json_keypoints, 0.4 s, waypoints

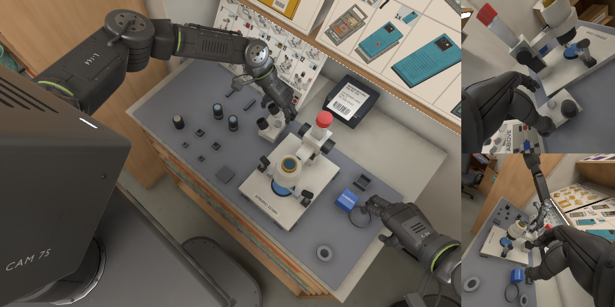R 407 -233 269, 9 24 -97, 36 90 26, 45, tips 12 11 104, 20 68 105, 5 68 105, -8 34 55, -18 33 50. L 561 121 106, 0 1 -100, -13 99 1, 72, tips 12 3 105, 20 -81 106, 6 -81 105, -8 -34 55, -18 -33 50. Base. Camera 144 -141 883, 28 32 -91, 68 -73 -5
{"right": {"points": [395.6, -261.8, 384.8, 395.3, -261.9, 260.5, 418.5, -203.9, 277.2], "thumb": [12.4, 10.8, 104.3], "index": [20.0, 68.0, 105.2], "middle": [5.3, 68.1, 105.0], "ring": [-8.1, 34.1, 55.2], "little": [-17.9, 32.8, 50.2]}, "left": {"points": [560.9, 120.2, 225.9, 555.1, 166.6, 106.1, 567.2, 75.2, 105.7], "thumb": [12.1, 3.5, 104.5], "index": [20.1, -81.1, 105.6], "middle": [5.6, -81.4, 105.4], "ring": [-8.0, -33.6, 55.0], "little": [-17.7, -32.8, 49.7]}, "base": [0.0, 0.0, 0.000]}

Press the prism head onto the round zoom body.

{"right": {"points": [395.7, -261.7, 384.8, 395.4, -261.9, 260.5, 418.6, -204.0, 277.2], "thumb": [12.1, 10.2, 104.2], "middle": [5.3, 68.0, 105.0], "ring": [-8.1, 34.2, 54.4], "little": [-17.3, 32.9, 49.4]}, "left": {"points": [561.4, 120.5, 160.8, 554.4, 165.6, 40.7, 567.9, 74.6, 40.9], "thumb": [12.2, 3.4, 104.6], "index": [20.1, -81.3, 105.6], "middle": [5.6, -81.6, 105.4], "ring": [-8.3, -33.6, 54.9], "little": [-17.5, -32.8, 49.9]}}
